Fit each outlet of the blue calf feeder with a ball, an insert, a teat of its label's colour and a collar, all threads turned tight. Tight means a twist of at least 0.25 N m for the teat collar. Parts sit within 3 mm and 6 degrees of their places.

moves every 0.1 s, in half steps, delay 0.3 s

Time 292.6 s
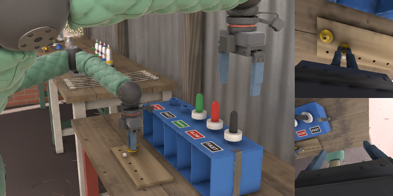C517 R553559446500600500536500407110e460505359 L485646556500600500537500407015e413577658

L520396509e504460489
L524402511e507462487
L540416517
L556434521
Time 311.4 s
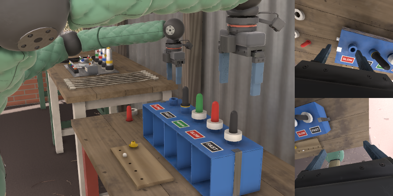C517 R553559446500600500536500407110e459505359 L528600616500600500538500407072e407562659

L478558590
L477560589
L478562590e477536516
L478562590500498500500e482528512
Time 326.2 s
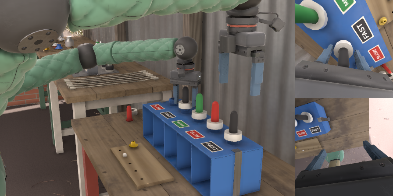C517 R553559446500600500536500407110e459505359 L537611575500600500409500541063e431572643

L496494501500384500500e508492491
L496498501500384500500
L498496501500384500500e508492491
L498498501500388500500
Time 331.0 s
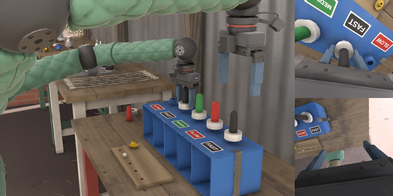C517 R553559446500600500536500407110e459505359 L537611574500600499457500590053e431573643

L497498503500596500510
L497498503500560500500
L497498503500526500500
hold
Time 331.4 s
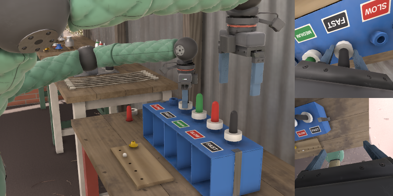C517 R553559446500600500536500407110e459505359 L537611575500600500531500595053e432575643

hold
hold
hold
hold
hold
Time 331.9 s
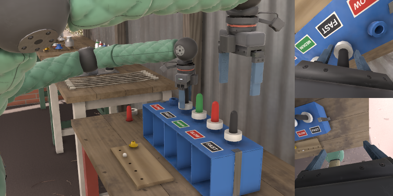C517 R553559446500600500536500407110e459505359 L537611575500600500542500591063e432576643

L498496501502454499500e509498492
L498496501502408499500
L497496500500388500500e506492492
L496500501500386500500
L497496503500384500500
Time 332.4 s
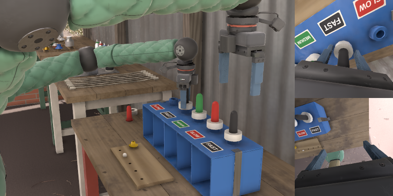C517 R553558446500600500536500407110e459504359 L537611575500600500510500599063e432574643

L498496501500386500500e506496492
L498498501500386500500
L497496500500384500500
L496498501500386500500e509500492
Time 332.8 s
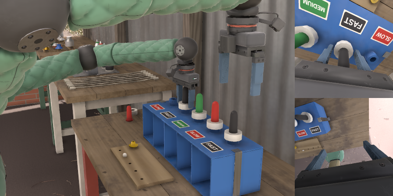C517 R553559446500600500536500407110e459505359 L537611575500600500434500575063e431573643

L496498501500386500500
L498496501502384499500e506490492
L498498501502386499500
L497494500500388500500e508494491
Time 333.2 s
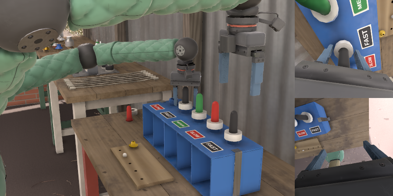C517 R553559446500600500536500407110e459505359 L537611575500600500400500501063e431571643

L496498501500386500500
L497496503499384498500e506492492
L498498501499386498500
L498496501500384500500e510494490
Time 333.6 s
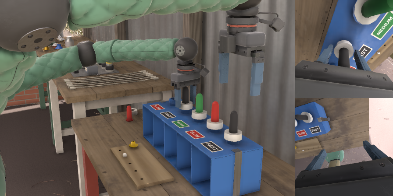C517 R553559446500600500536500407110e459505359 L537611575500600501432500427063e431568643

L497498500500386500500
L497496500500386500500e508494491
L496498501500386500500e508492491
L497496503500388500500
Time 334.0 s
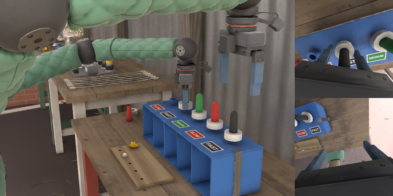C517 R553559446500600500536500407110e459505359 L537611575500600500509500400063e430566643

L498496501499388498500e508492491
L497496500499386498500
L496496501500388500500e507488489
L496498501500398500500
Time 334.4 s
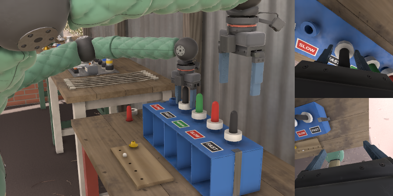C517 R553559446500600500536500407110e459505359 L537611575500600500580500440063e430563642

L498496501500420500460
L498498501500452500460
L498498501500478500460
L497498500500494500460
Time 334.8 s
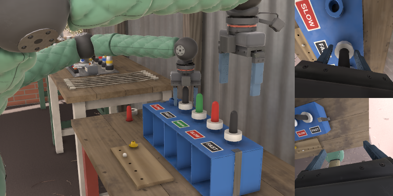C517 R553559446500600500536500407110e459505359 L537611575500600500600500508063e429560642

L496498501500500500490
L496498501500500500490
L496498501500500500490
hold
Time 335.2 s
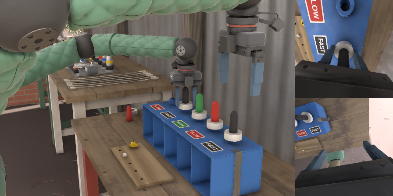C517 R553559446500600500536500407110e459505359 L537611575499600500598501517052e429560642

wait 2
L496498501500546500500e512510493
L496498501500594500500
L496498501499614498500e512522496
L496498501499616498500
L496498501500616500500e513524494
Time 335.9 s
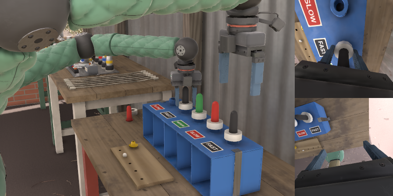C517 R553559446500600500536500407110e459505359 L537611575499600500600501496052e429560642

L494498499500614500500
L494498499500618500500e513524494
L494498502500618500500
L494498502498616501500e511518494
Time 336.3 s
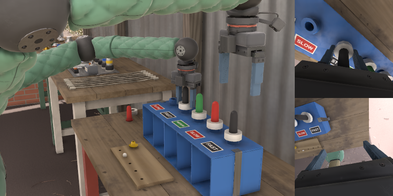C517 R553559446500600500536500407110e459505359 L537611575500600500557500418052e430564643

L494498502500616503500
L494498502501616502500
L494498502500614500500e511518494
L493498504500616500500
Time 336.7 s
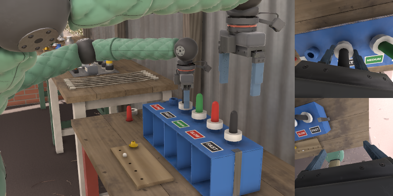C517 R553559446500600500536500407110e459505359 L537611574500600500476500403052e430567643

L494498505501618502500
L494498505501616502500e515520490
L495498504501614502500e511512491
L495498504501616502500
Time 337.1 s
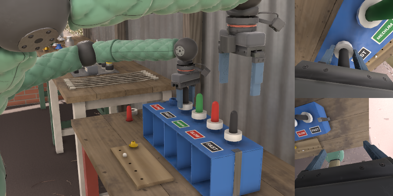C517 R553559446500600500536500407110e459505359 L537612574500600500412500453052e431570643

L495498504500616500500e514518491
L497498505500616500500
L497498505500618500500e508510494
L497498505502616499500
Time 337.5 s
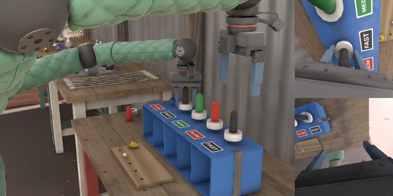C517 R553559446500600500536500407110e459505359 L537612574500600500405500532052e431572643

L497498505502616499500
L498498504500618500500e514518491
L498498504500612500500
L497498503500600500500e511510491
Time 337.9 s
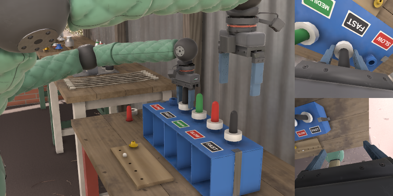C517 R553559446500600500536500407110e459505359 L537612574500600500462500592052e431574643

L497498503500586500511
L497498503500554500500
L497498503500520500500
hold
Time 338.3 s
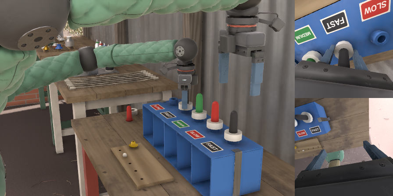C517 R553559446500600500536500407110e459505359 L537612575500600500533500594052e432575643

hold
hold
hold
L498496501
hold
